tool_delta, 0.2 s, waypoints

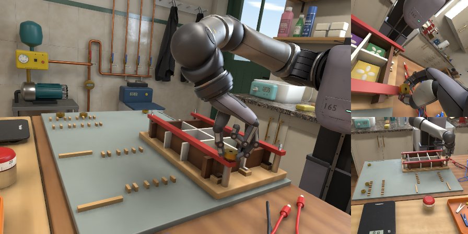R 121 159 405, -1 100 1, 100 1 -4, 18, tips 13 24 104, 20 55 105, 5 53 105, -8 36 47. Base. Camera 261, 3 25 97, 99 -12 0

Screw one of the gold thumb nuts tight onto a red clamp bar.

R501499500500500567485t503518494i498491497m500492497r500499501 B500500500
